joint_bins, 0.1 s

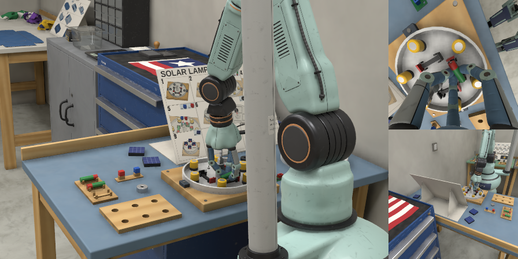R joints 4 14 136 -24 25 -95, 304 -72 57, -3 -18 -98, -40 90 -16, 8, tips 0 -7 146, 19 11 147, -6 3 147. Torso joints 256. Base. Camera -664 842 655, 73 -60 -34, -62 -78 4

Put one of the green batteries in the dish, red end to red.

132 128 129 142 125 111 0 128 128 128 128 128 128 128 128 128 128 128 128 128
